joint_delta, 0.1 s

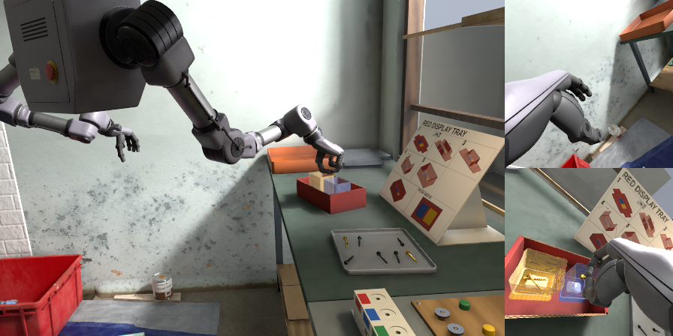R joints 34 -6 61 -35 -74 56, 645 -298 105, 0 -1 -100, 64 -77 0, 0, tips 15 39 108, 21 52 110, 5 45 63, -12 42 56, -28 39 51. L joints -49 64 134 -17 -57 90, 349 411 170, 22 9 -97, -91 -35 -24, 70, tips 15 -4 124, 24 -89 125, 5 -89 125, -15 -90 122, -37 -90 109. Torso joints 452. Base. Camera -450 -877 450, 74 62 -25, 63 -77 -5

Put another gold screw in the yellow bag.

R560466386478552516500t501504498i500495497m500500499r500501499l500501500 L511480502507500474500t500499500i500500500m500500500r500500500l500500500 B500500500
